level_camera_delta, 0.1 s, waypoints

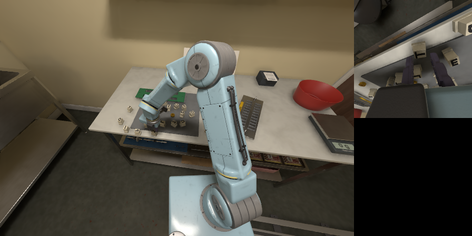R -120 589 396, -1 100 0, -93 -1 38, 33. Base. Camera 1450, 0 78 63, 100 0 0

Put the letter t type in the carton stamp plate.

R500504498500501500500 B500500500
